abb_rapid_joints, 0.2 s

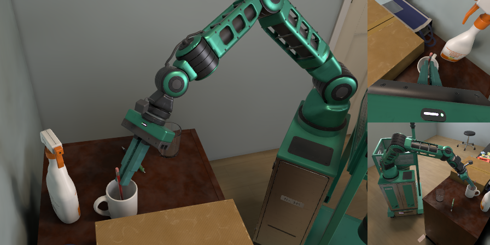R joints -31 45 51 81 25 22 144, 656 686 128, 14 61 -78, 97 -22 0, 6. Camera 276 1173 801, 33 -71 -62, -89 -46 6
MoveAbsJ [-31.4,44.8,50.8,80.6,24.6,22.2,144.3], vmax, fine, tool0;
g_MoveTo 5.7;

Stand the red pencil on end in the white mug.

MoveAbsJ [-31.4,44.8,50.8,80.5,24.6,22.3,144.3], vmax, fine, tool0;
g_MoveTo 31.8;
